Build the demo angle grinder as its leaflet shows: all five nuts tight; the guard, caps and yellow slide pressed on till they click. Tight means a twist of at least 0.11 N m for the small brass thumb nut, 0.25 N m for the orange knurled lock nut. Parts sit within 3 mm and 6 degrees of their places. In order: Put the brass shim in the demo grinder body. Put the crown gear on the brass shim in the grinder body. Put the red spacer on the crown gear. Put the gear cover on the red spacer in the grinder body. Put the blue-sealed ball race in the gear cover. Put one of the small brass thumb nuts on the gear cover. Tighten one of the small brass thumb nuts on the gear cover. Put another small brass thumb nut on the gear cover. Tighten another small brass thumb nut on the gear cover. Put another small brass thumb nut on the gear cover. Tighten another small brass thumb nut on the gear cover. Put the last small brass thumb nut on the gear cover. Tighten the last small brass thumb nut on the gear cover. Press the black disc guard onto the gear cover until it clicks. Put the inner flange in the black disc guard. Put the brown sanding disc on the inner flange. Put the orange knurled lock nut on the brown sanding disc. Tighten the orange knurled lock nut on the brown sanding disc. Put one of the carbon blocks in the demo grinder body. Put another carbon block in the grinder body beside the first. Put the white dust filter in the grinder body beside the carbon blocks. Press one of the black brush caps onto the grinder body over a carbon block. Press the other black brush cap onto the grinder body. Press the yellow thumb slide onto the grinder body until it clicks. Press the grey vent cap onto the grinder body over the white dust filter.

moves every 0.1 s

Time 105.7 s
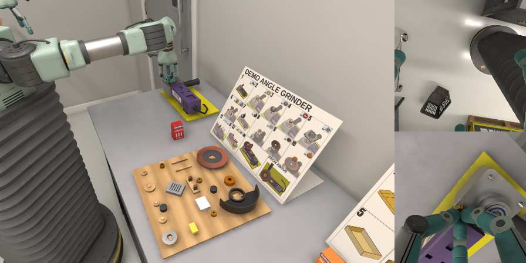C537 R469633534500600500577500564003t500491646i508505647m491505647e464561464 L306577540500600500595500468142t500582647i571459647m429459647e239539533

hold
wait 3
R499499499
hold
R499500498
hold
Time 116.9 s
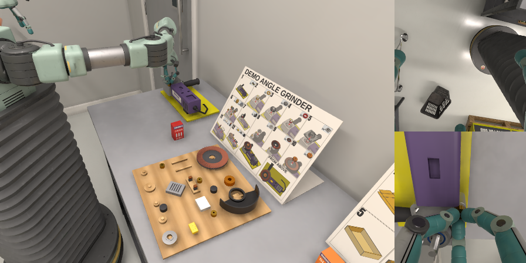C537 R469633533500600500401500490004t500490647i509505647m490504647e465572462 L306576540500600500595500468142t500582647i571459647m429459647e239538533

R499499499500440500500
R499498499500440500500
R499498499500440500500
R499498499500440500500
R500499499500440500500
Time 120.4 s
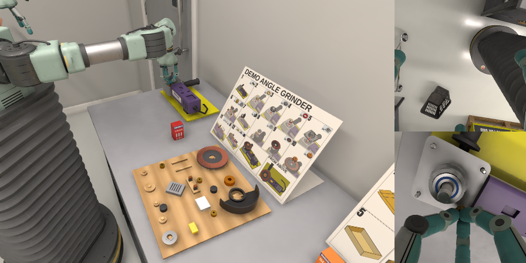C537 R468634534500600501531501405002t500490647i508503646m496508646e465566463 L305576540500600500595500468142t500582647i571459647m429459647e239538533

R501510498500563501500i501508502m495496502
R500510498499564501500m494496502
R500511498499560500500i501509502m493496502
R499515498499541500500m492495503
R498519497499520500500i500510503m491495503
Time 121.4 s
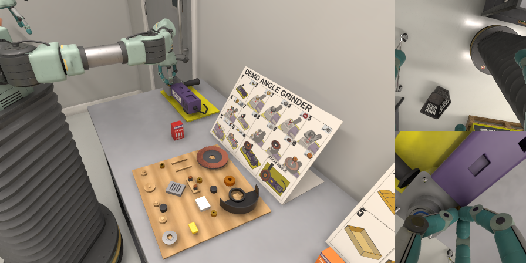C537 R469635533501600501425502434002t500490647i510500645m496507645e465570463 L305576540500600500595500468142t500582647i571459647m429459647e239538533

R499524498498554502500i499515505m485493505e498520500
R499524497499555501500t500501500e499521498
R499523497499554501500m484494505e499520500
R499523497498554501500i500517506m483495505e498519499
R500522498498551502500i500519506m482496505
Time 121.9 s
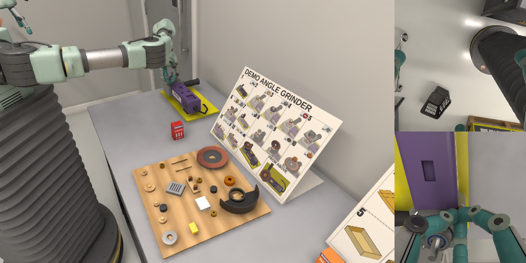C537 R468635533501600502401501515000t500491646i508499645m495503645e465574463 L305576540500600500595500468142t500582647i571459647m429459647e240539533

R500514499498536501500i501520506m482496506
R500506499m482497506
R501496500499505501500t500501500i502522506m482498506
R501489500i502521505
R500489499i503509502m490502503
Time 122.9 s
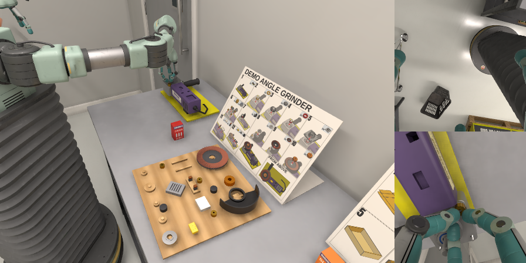C537 R469631533500600500407500537009t500491647i508506647m481500649e465573463 L306576540500600500595500468142t500582647i571459647m429459647e239538533

R499499499m504502499
R499499498500490500500t500495500i504502500m504507499
R499499498500471500500m504506498
R499498499500455500500i503502500m503504499
R499498499500448500500m502501499
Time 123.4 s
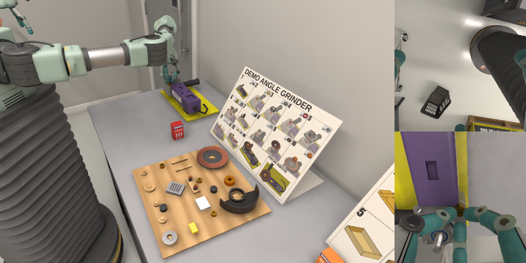C537 R469631533500600500400500499012t500486647i512507647m487507647e465572462 L306576540500600500595500468142t500582647i571459647m429459647e239538533

R499498499500447500500t500503499i496498498m504498498
R499499499500446500500t500510496i488493494m512493494
R499499499501446500500t500502499i497498499m503498499
R499498499501446500500t500507496i491494494m510494494
R499502499500457500500t500499502i502501502m499501502
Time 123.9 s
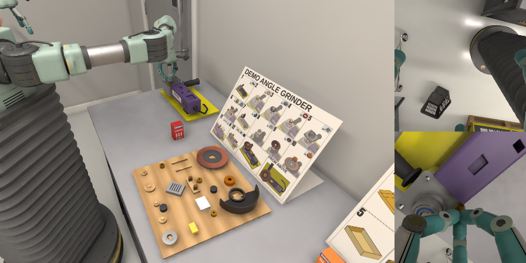C537 R469632533500600500430500428000t500491645i506503644m493503645e465568462 L306576540500600500595500468142t500582647i571459647m429459647e239538533

R499509499500476500500t500503499i496498498m504498498
R499514499t500509496i488494493m512494493
R500515498t500501499i499499499m502500499
R499513498500500500500t500505498i493496497m507497497
R499516497t500506497i491495495m509495495
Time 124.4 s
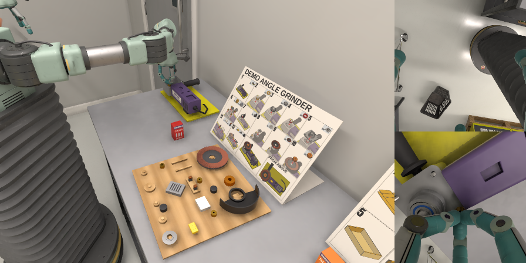C537 R469635534500600501447501415000t500493644i506503644m494503644e465570463 L305576540500600500595500468142t500582647i571459647m429459647e239538533

R499519497499500500500t500507497i489494494m511494494
R498521497
R498522497498510501500t500508496i489494493m511494493
R499523497498529501500
R499522497498545501500i488493493m512493493
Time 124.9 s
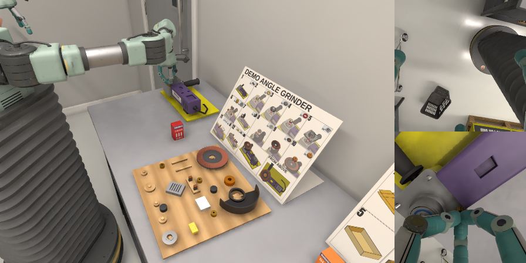C537 R469635534501600502430502428000t500494643i507503643m495504643e465571463 L305576540500600500595500468142t500582647i571459647m429459647e239539533

R499522496498553502500t500510496i485492492m513491492
R499522495498555502500t500512494i482490489m516490489
R499522495498555502500m516489489
R499522494498555502500m516490489
R499522494498555502500t500511495i483492490m514491490
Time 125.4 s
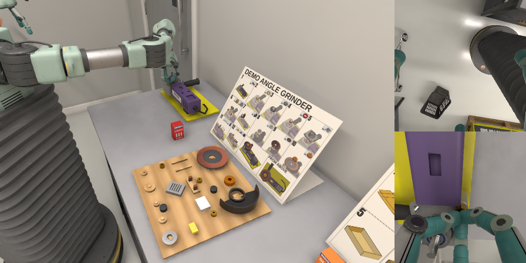C537 R469635535501600503400501506000t500494643i507502643m496504643e465574463 L305577540500600500595500468142t500582647i571459647m429459647e239539533

R499522494498545502500t500512494m515490489
R499522493497526502500
R498522493
Rm515490490
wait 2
R499513494
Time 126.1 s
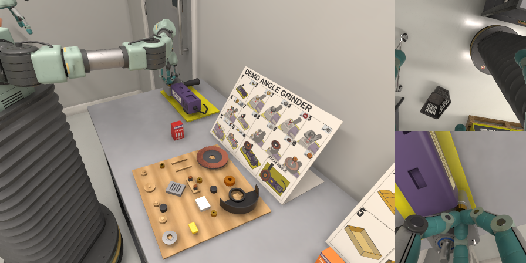C537 R469635535501600502407500536000t500494643i507502643m496504644e465575463 L305576540500600500595500468142t500582647i571459647m429459647e239538533

R499504494
R499494495
R499487495t500511495m515491490
R500486496t500510495i485492491m514492491
Rt500496502i503502502m497501502
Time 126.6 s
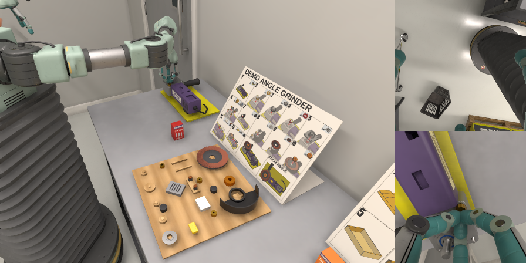C537 R469632534500600500407500537000t500493645i506503645m495504645e465573462 L306576541500600500595500468142t500582647i571459647m429459647e239538533

R498496498t500497502i502502502
hold
hold
hold
hold
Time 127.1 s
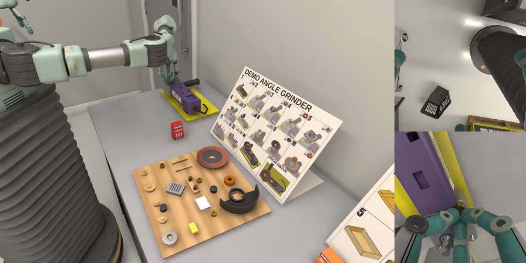C537 R469631534500600500407500537003t500490647i508505646m492504646e465572463 L306576540500600500595500468142t500582647i571459647m429459647e239538533

R501491490500498500500t500492500i507504500m492505500
R504484480500494500500t500489500i510505500m490506500
R509484463500489500500
R512490450500484500500
R515495440500482500500
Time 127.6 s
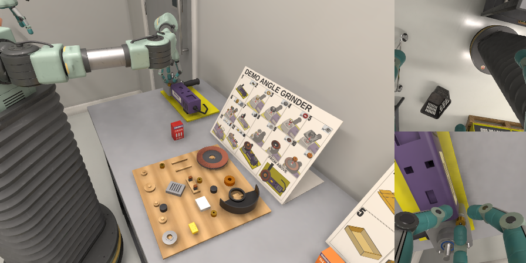C537 R472627522500600500403500525024t500480647i517510646m483510646e470570451 L306576540500600500595500468142t500582647i571459647m429459647e239538533

R515497438500481500500
R515498438500481500500
R515499439500481500500
R515500439500481500500
R515500439499481500500
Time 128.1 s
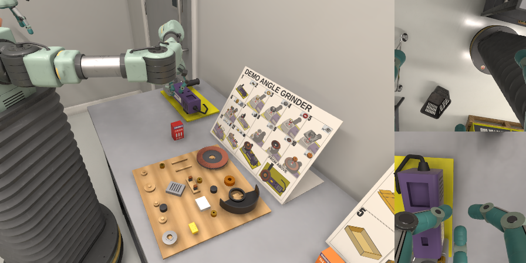C537 R480627493501600501400501494025t500479647i518510647m482510646e475568422 L306576540500600500595500468142t500582647i571459647m429459647e239538533

R514501438499481500500
R514501438499481501500
R514502438500481501500
R515502439500481500500
R515502439500481499500
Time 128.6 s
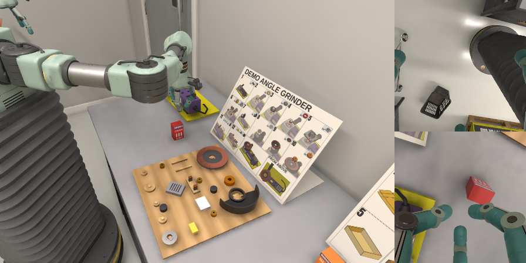C537 R487628464500600501407500464025t500479647i518510647m482510646e471567395 L306576540500600500595500468142t500582647i571459647m429459647e239538533

R514502439499481500500
R514502439499480500500
R515503439500480500500
R515503439500481500500
R515503438500481500500e478495465
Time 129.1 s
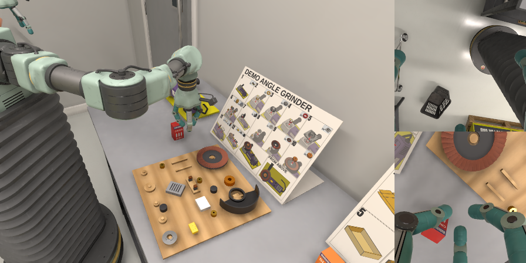C537 R495630436500600500423500436025t500479647i518510647m482510646e461564374 L306576540500600500595500468142t500582647i571459647m429459647e239538533

R515504438500481499500
R514504439500481499500
R514505439499481500500
R514505439499481500500e482494480
R515506439500480500500e484497483
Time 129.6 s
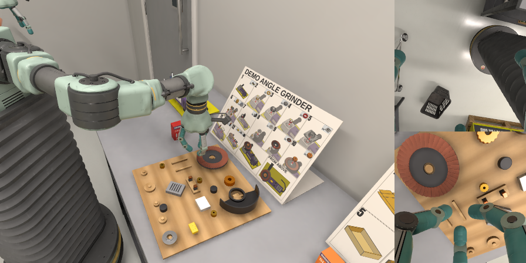C537 R502633407500600500446500416025t500479647i518510647m482510646e451561361 L306576540500600500595500468142t500582647i571459647m429459647e239538533

R515507439500480499500e486501485
R515508439500480499500
R514510440500481499500
R514512441500481500500
R513514444500482500500
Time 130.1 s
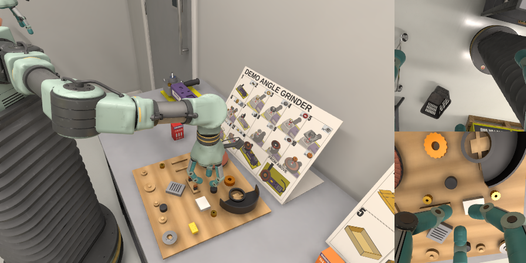C537 R510638379500600501475501403025t500479647i518510647m482510646e446561355 L306576540500600500595500468142t500582647i571459647m429459647e239538533

R511518454499484500500e502512502
R507523467499487499500e504518502
R504523483
R501519493
R499511499500499500500
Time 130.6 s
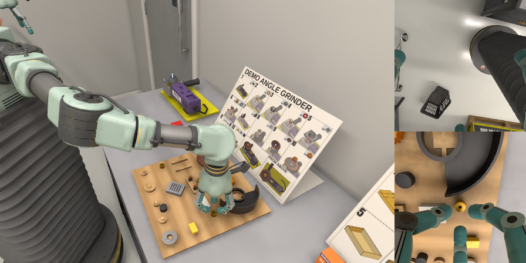C537 R514648365500600500492500400025t500479647i518510647m482510646e447567356 L306576540500600500595500468142t500582647i571459647m429459647e239538533

hold
hold
hold
hold
R500504499
R501509500
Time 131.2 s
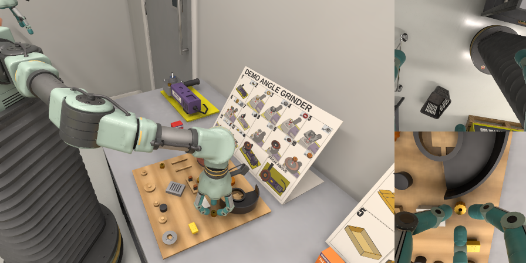C537 R514650365500600500492500400025t500479647i518510647m482510646e448568357 L306576540500600500595500468142t500582647i571459647m429459647e239538533

R501511500
R500509500
R499506500500500499500
R498504500
hold
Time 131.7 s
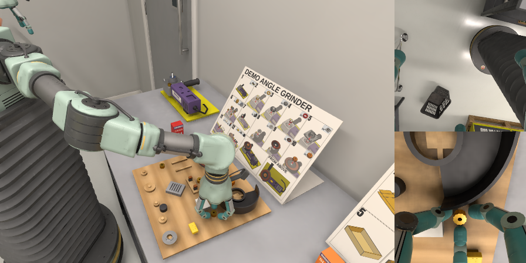C537 R514655365500600500492500400025t500479647i518510647m482510646e448571358 L306576540500600500595500468142t500582647i571459647m429459647e239538533

R499500499
R499499499
Rt500505500i496498500m504498500
hold
Rt500506500i496498500m504498500
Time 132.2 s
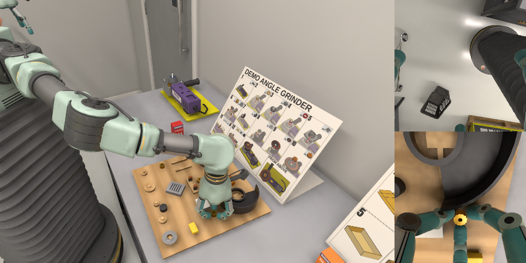C537 R514655365500600500492500400019t500483647i516509647m485509646e448571358 L306576540500600500595500468142t500582647i571459647m429459647e239538533

Rt500506500i495498500m504498500
Rt500505500i495498500m504498500
Rt500502499i498499499m501499499
Rt500504497i494496496m506496496
Rt500508495i490494494m510494494
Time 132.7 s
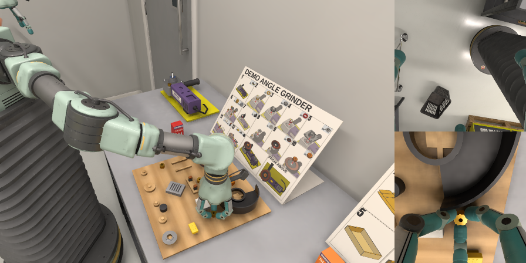C537 R514655365500600500492500400013t500486647i513507646m487508646e448571358 L306576540500600500595500468142t500582647i571459647m429459647e239538533

Rt500509496i489493494m511494494
Ri490494494
R499497500
R499494500
R499491500
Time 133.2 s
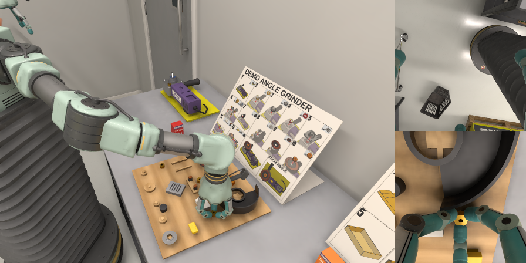C537 R514654365500600500492500400012t500487646i513507646m487508646e448571358 L306576540500600500595500468142t500582647i571459647m429459647e239538533

R499487500
R498485499
R498483499
R499486499
hold
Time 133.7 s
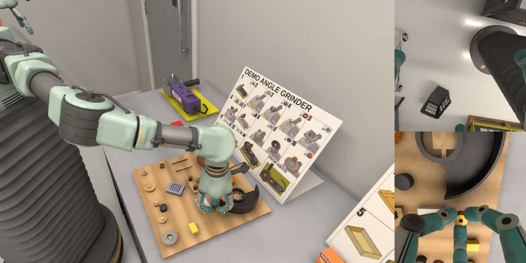C537 R514648365501600500492500400012t500487646i513507646m487508646e447567357 L306576540500600500595500468142t500582647i571459647m429459647e239538533

hold
R499498500
hold
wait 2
R498486501500499500500
R497473504500497500500e496487497
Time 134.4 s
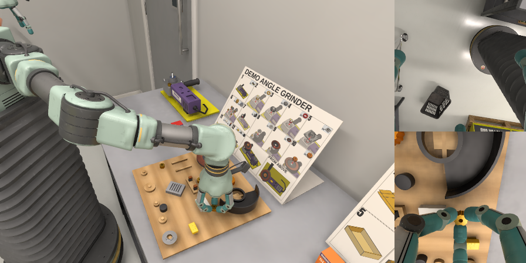C537 R514647366500600500493500400012t500487646i513507646m487508646e447566357 L306576540500600500595500468142t500582647i571459647m429459647e239538533

R493463518500493500500e495481496
R489462533500489500500e495480497
R485467547500486500500
R483473552500485500500
R483479556500485501500t500508496i490495495m512495494
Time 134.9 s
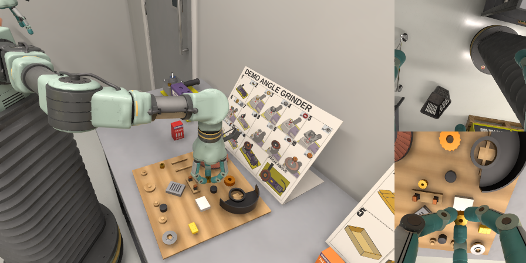C537 R509632381501600500510500401012t500487646i513507646m487508646e445557355 L306577540500600500595500468142t500582647i571459647m429459647e239538533

R483483557500486501500
R482486558500486500500e511495512
R482487558501486500500e513501513
R482489558501485500500
R482490558501486501500
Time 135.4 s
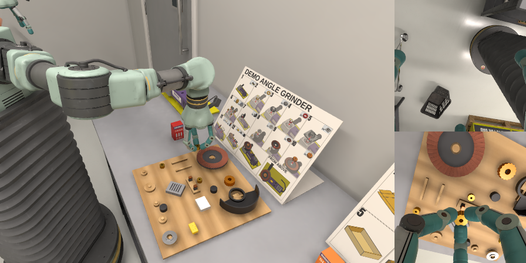C537 R502625409501600500533500406012t500487646i513507646m487508646e451554361 L306576540500600500595500468142t500582647i571459647m429459647e239538533

R481491558500486500500
R481492559500486500500
R482493559500485500500e524509532
R482494559501485501500e524512534
R482494559501486500500e524516537
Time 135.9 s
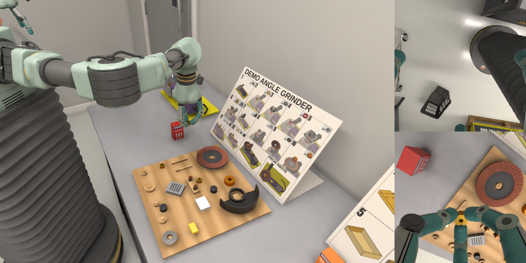C537 R493622437500600500554500416012t500487646i513507646m487508646e461556375 L306577540500600500595500468142t500582647i571459647m429459647e239538533

R481494558500486500500
R481495559500486500500
R481496559500485500500
R481497559501486500500
R482497559501486500500
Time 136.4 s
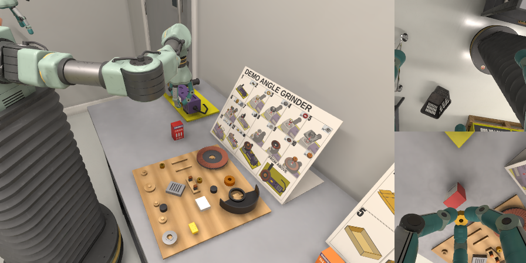C537 R485621465500600500572500431012t500487646i513507646m487508646e471564396 L306577540500600500595500468142t500582647i571459647m429459647e239538533

R482498558500486500500
R482498558500485500500i489496494
R481498559500485500500
R481499559501486500500
R481500559501486499500
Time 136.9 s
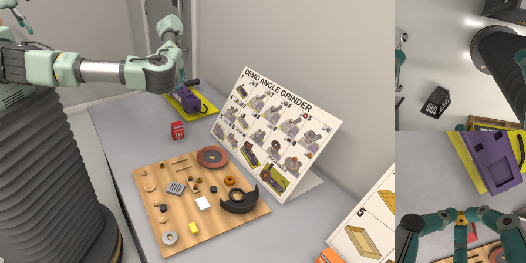C537 R477621493499600500586500450012t500488646i513508646m487508646e474574423 L306576540500600500595500468142t500582647i571459647m429459647e239538533

R481501558500486499500
R481501558500485499500
R482502559500485500500
R482503558501486500500
R482504558501486500500
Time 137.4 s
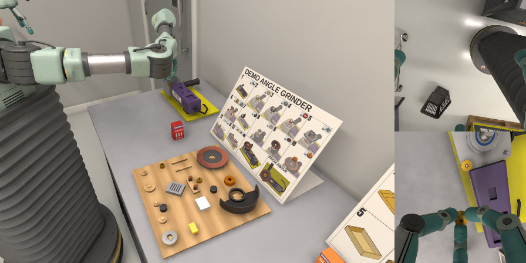C537 R469622521500600499596500472012t500488646i513508646m487508646e469575451 L306576540500600500595500468142t500582647i571459647m429459647e239538533

R482506557501486499500
R482509555501486499500
R485512547501488499500
R488515536501490500500
R493517521501493500500
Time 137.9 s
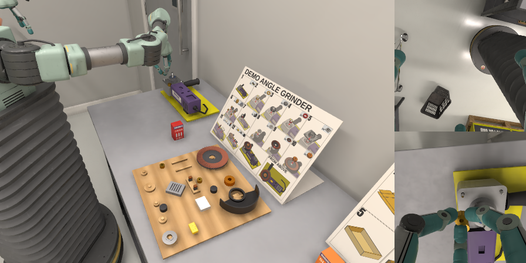C537 R461628545500600500600500492012t500488646i513508646m487508646e457575475 L306577540500600500595500468142t500582647i571459647m429459647e239538533

R497516508
R499511500
hold
hold
hold
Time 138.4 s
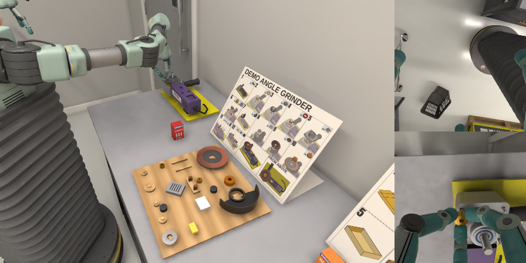C537 R461633548500600500600500495012t500488646i513508646m487508646e456578477 L306576540500600500595500468142t500582647i571459647m429459647e239538533

hold
R499500499
R499502499
R499503499
R499504499
